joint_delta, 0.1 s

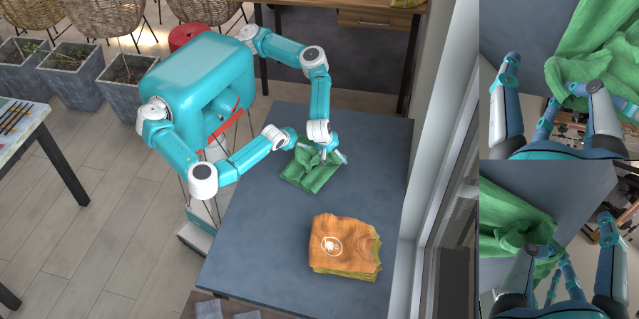R joints 79 34 -74 103 97 -43 -13, 387 83 136, -10 71 -70, 4 71 71, 0, tips 0 -12 121, 76 0 122, 0 1 125, -75 0 122. L joints 96 20 -90 63 -91 104 -51, 522 129 125, -4 49 -87, -36 -82 -45, 1, tips 0 19 120, 76 0 122, 0 5 121, -83 0 119. Torso joints 413. Base. Camera 1098 -880 1369, -49 46 -74, 77 63 -12

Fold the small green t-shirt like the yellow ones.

R472520497520490518485500t500527479i500500500m500459453r500500500 L509464463469521492503499t500474483i500500499m500533461r499500498 T501 B500500500
